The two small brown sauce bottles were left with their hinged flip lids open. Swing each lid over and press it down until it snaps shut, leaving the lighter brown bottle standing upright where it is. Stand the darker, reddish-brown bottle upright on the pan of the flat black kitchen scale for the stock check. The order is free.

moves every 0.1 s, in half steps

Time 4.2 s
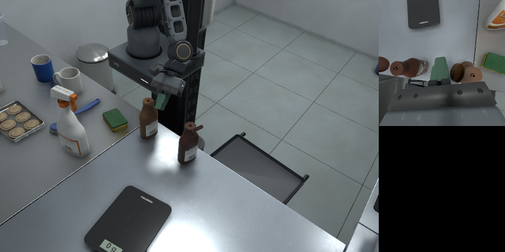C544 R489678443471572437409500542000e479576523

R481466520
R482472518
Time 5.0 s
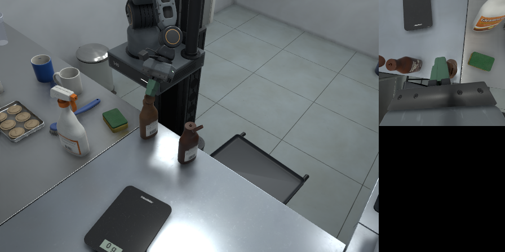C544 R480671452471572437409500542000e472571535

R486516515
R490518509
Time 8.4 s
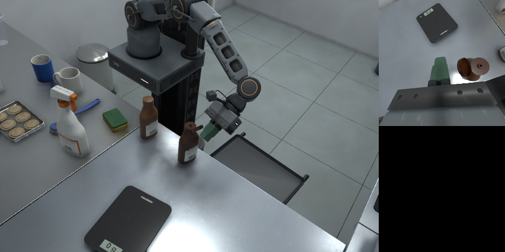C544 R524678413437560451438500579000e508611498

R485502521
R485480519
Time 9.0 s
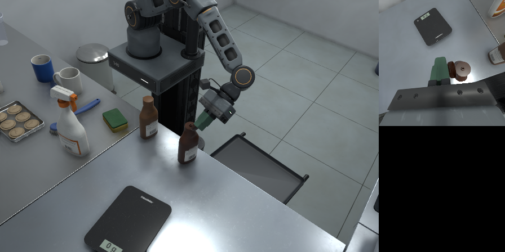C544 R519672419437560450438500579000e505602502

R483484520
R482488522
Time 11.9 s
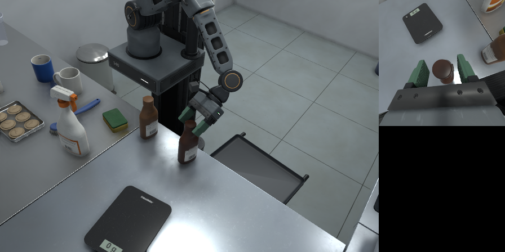C544 R512684428437560451439500579062e503598504

R500564500
R500544500
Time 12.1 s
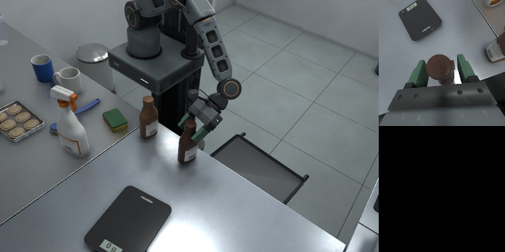C544 R512690428437560451439500579062e505602502

R500522500
hold
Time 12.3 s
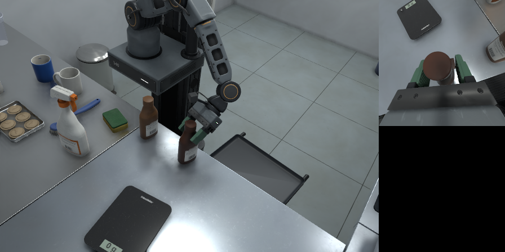C544 R513692428437560451439500579053e506604501

hold
R500500500500500500460
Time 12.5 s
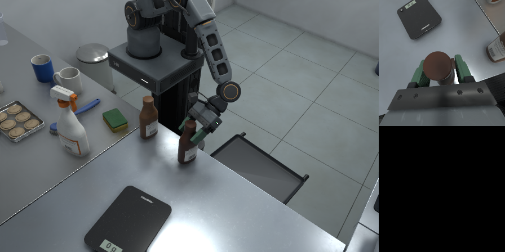C544 R513692428437560451439500579049e506604501

R500500500500500500460
R500500500500500500460
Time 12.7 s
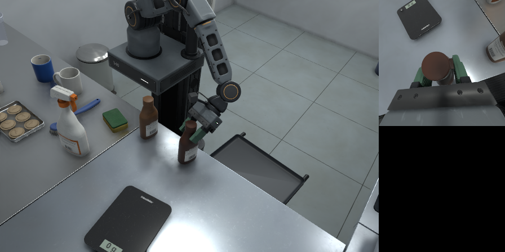C544 R513692428437560451439500579044e506604501

R500500500500500500490
R500500500500500500490
R500500500500500500490
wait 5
R496482495500498500500
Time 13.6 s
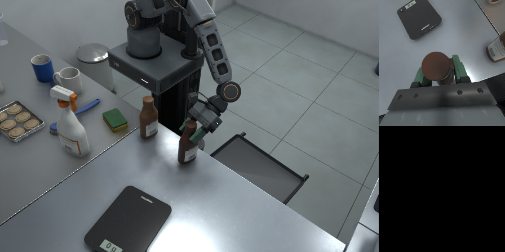C544 R513692428437560451439500579044e506604501

R489462483500494500500
R472446454500484500500
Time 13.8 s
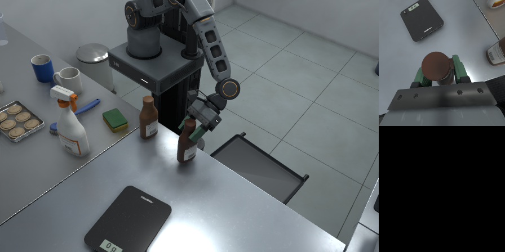C544 R512689426438560450437500578044e504602502

R456446428500474500500
R446458410500468500500
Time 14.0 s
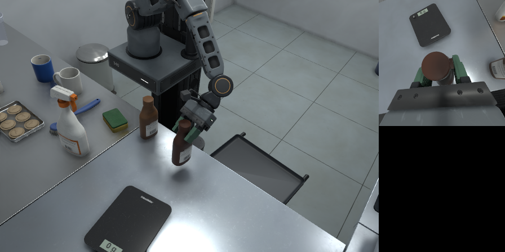C544 R506682416444561443428500570044e499599501

R442470404498466501500
R442480404498466501500
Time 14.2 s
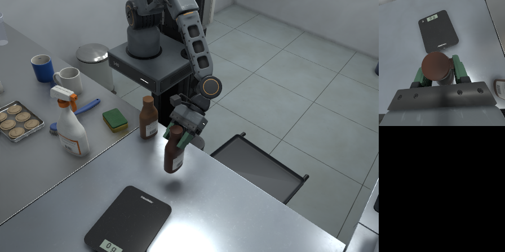C544 R500680406452560436420500560044e494598499

R442486404498468501500
R442492404498468501500
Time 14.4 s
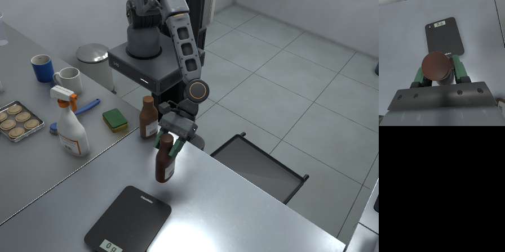C544 R494679396459560431414500551044e489599496

R442496403500466500500
R442502403500466500500
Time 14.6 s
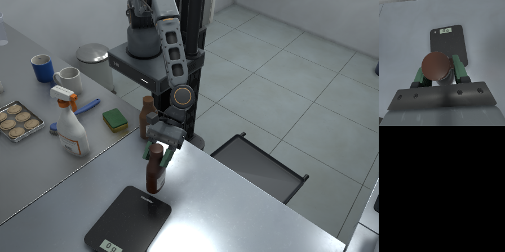C544 R488680386468561427408500540044e485601492

R443504406498468501500
R447508413498470501500
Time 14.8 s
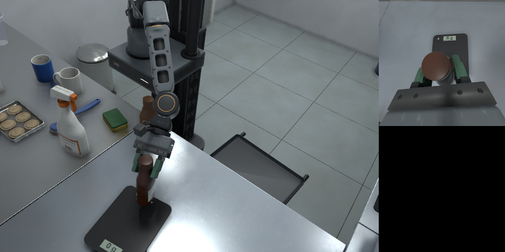C544 R482681376477560424404500529044e480606487

R454512422498472501500
R466516441498478501500
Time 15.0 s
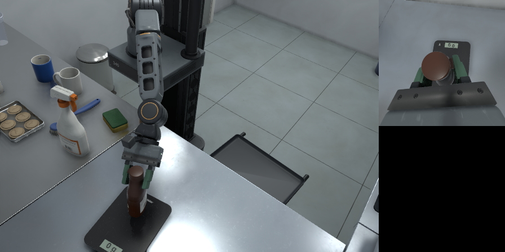C544 R477683368484560422402500520044e476612483

R478514461498484501500
R489506478
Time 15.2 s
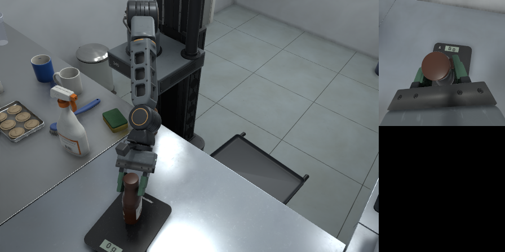C544 R475684365488560421401500515044e473616481

R496500493
R500498500
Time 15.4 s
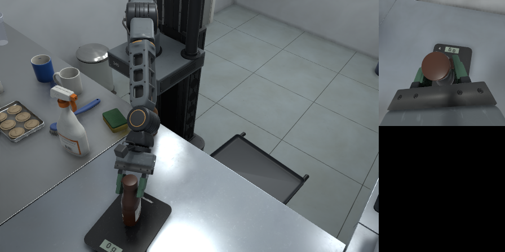C544 R475685364488560421401500515044e473617480

hold
R500500500
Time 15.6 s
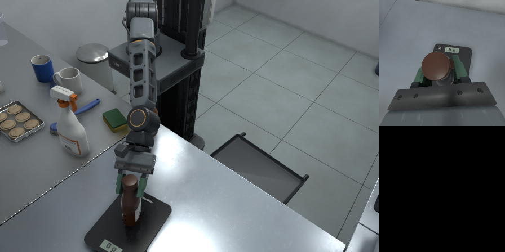C544 R475685364488560421401500515044e473617480

R500508500
R501516502
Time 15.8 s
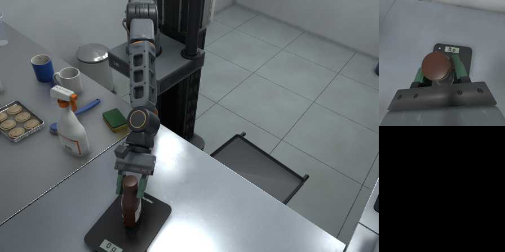C544 R475686364488560421401500515044e473618480

R501518502
R501514502
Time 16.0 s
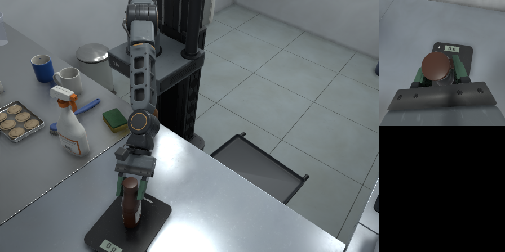C544 R475688364488560421401500515044e473619480

R500506500
hold
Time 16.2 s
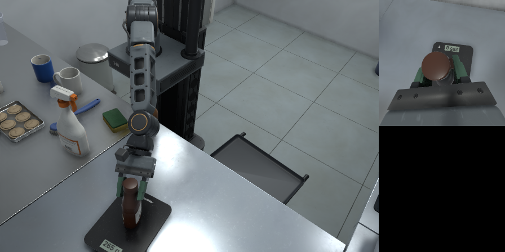C544 R475688364488560421401500515044e473619479

hold
R500502500502500499516
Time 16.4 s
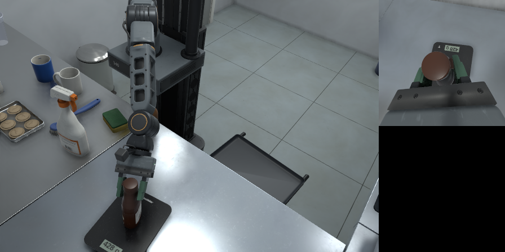C544 R475688364488560421401500515044e473619479

hold
hold
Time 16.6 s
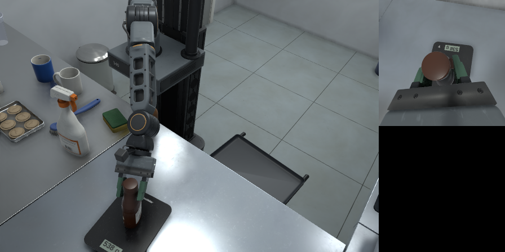C544 R475688364488560421401501515044e473620479

hold
R500502500
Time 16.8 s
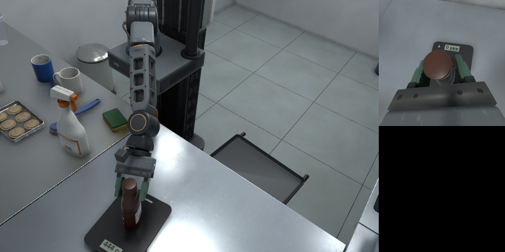C544 R475689364488561421401500515054e473620479

hold
hold
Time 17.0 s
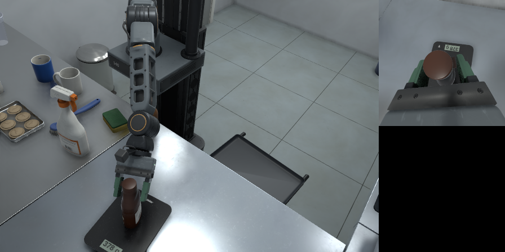C544 R475689364488561421401500515060e473620479

hold
R500490508498500501534
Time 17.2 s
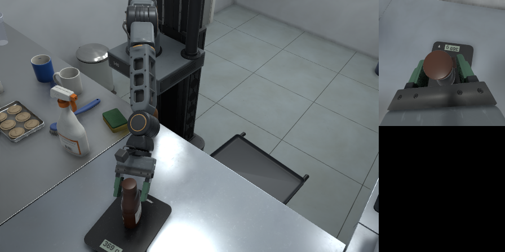C544 R475689364488560421401500515060e473620479

R502474520
R505450538
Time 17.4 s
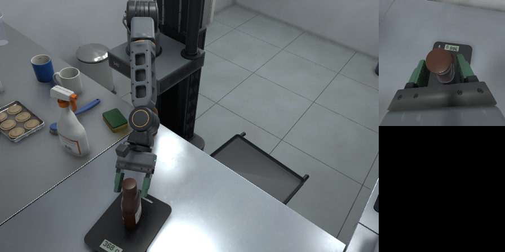C544 R476685367488560421401500515062e473616481

R509430558
R510420570
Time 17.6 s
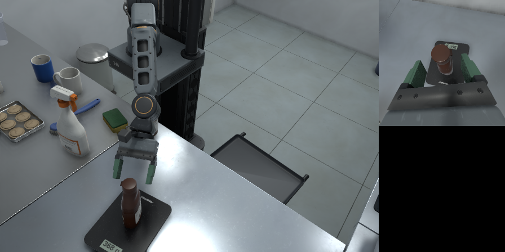C544 R477677373488560421401500515080e473607485

R511416574
R509424566
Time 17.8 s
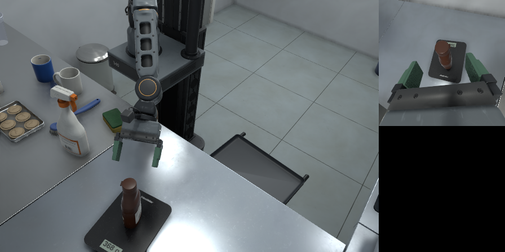C544 R478668381488559420401500515094e473598492

R508438554
R504462536
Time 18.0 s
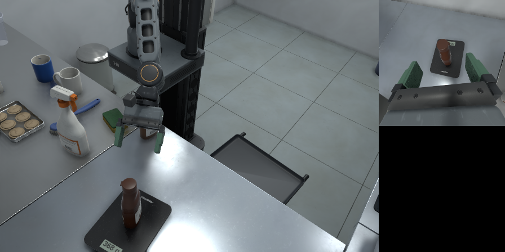C544 R479663385488559420401500515094e473591498

R501484516502500501500
hold
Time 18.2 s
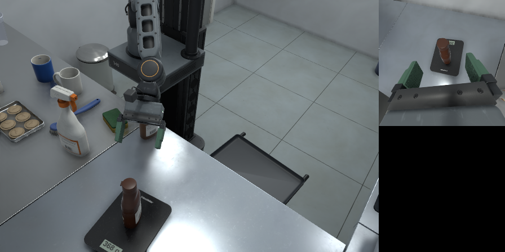C544 R479661387488560421401500515094e473589500

hold
hold
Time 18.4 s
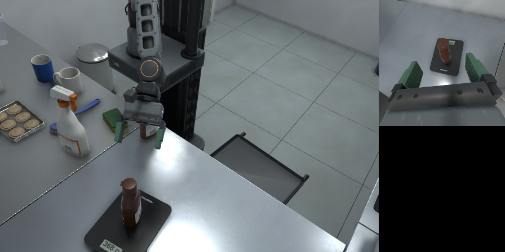C544 R479661387488560421401500515094e473589500

hold
hold
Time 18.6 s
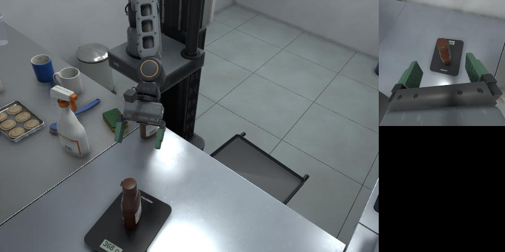C544 R479661387488560421401500515094e473589500

hold
hold
